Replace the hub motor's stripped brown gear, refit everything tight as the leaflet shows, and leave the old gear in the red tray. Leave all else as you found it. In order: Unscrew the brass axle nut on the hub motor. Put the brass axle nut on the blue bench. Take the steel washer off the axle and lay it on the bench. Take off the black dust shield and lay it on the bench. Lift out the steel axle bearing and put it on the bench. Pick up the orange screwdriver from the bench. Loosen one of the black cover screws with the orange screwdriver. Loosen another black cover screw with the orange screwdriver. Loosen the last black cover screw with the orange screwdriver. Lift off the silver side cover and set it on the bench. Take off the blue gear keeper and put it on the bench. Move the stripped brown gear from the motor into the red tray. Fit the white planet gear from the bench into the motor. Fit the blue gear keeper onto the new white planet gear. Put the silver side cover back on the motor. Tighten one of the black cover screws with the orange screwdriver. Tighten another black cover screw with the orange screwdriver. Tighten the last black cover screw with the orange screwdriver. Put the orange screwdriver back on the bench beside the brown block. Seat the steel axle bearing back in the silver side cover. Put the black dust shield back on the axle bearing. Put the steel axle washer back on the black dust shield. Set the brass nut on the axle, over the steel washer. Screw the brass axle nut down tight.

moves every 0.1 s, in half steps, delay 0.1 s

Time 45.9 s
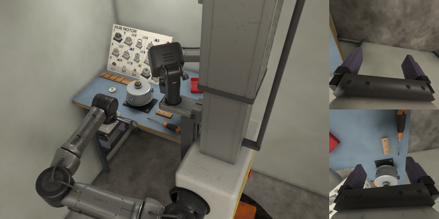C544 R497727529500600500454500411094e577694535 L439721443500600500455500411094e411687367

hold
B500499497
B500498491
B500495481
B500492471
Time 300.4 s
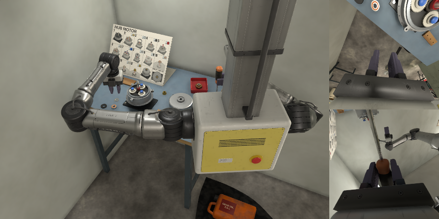C544 R552728539400500491509500400031e661753498 L425732522500600500600500504025e403697442

hold
hold
hold
hold
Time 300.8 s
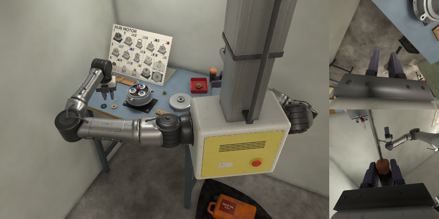C544 R550728538401500489511500401031e660753498 L423732519500600501600500506025e403697440

hold
hold
hold
hold
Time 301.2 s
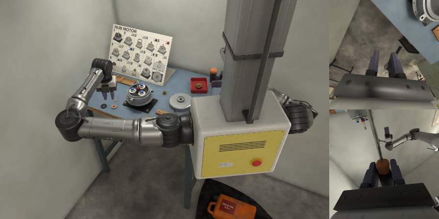C544 R550728538401500489511500401031e660753498 L422732519500600500600500506025e403697440

hold
L509502502500476500532
L520504508500448500500
L543508518499424501500
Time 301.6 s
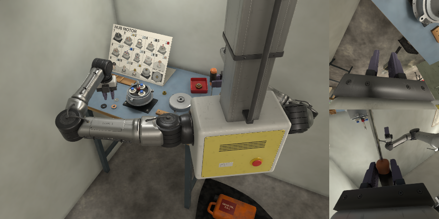C544 R550728538401500489511500401031e660753498 L424732519500600500598500518025e403697441

L565512527499408501500
L584516536500400500500
L592518538500400500500
L600520539500402500500e521508578
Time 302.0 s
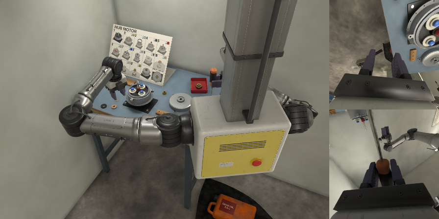C544 R550728538401500489511500401031e660753498 L438735525500600500567500574050e405700453

L600522539500404500500
L600522539501408499500
L598524538501410499500
L597524539500412500500
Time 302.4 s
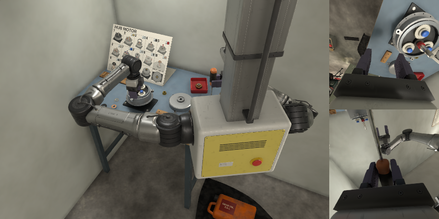C544 R550728538401500489511500401031e660753498 L459739533500600500505500600057e411703470

L597526539500412500500e545518581
L597528539500412500500e551512581
L598528538500410500500e553520575
L595530538501410499500e560524574
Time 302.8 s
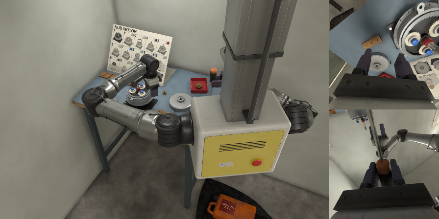C544 R550728538401500489511500401031e660753498 L479745541499600500444500583057e422707487

L595534538501410499500e564526569
L594538537500406500500e570530566
L591542537500404500500e572532560
L581548533500402500500e566534549
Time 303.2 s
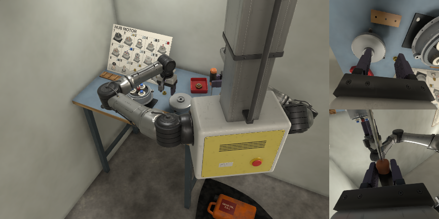C544 R550728538401500489511500401031e660753498 L501754550500600499403500522057e437713501

L568550527501406499500e560536538
L545546516503422500500e541534521
L522538509501444501500e520522508
L507528504500470500500
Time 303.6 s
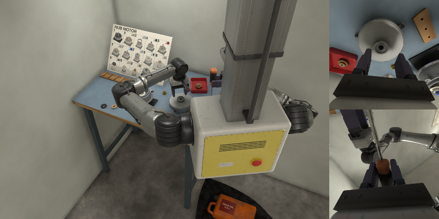C544 R550728538401500489511500401031e660753498 L512763553499600500406499467057e446719506

L501516501
L500506500
hold
L500500500500500500500
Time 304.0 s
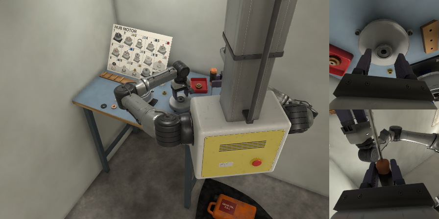C544 R550728538401500489511500401031e660753498 L512765554500600500407500462057e446720506

hold
L500502500
L500514500
L501526499
L501528499
L503522500
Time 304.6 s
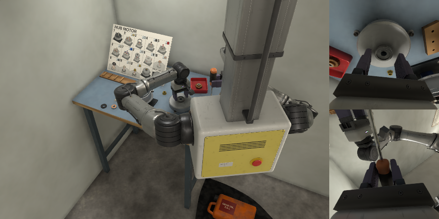C544 R550728538401500489511500401031e660753498 L512769553500600500407500462057e447722505

L501514501
L500508500
hold
hold
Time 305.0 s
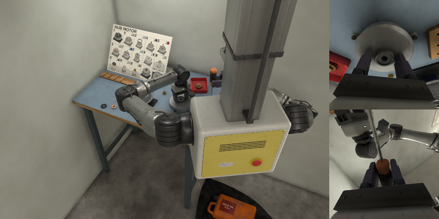C544 R550728538401500489511500401031e660753498 L513771553500600500407500463057e447723505

hold
L499500501501500499460
L499500501501500499460
L500500500500500500460
L501500499500500500460
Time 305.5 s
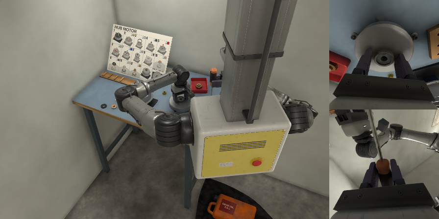C544 R550728538401500489511500401031e660753498 L512771554500600500407500462048e447723505

L500500500500500500460
L500500500500500500490
L500500500500500500490
L500498500500500500490
L500494500
L501486501
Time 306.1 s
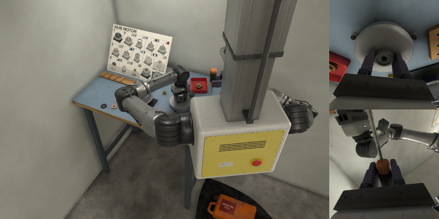C544 R550728538401500489511500401031e660753498 L512771553500600500407500463044e447723505

L499474501
L493450502
L485424502
L471406506
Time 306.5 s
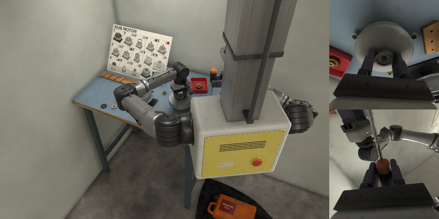C544 R550728538401500489511500401031e660753498 L510759554500600500407500463044e445719505

L455402505
L439402504
L431406505e458444478
L424414506
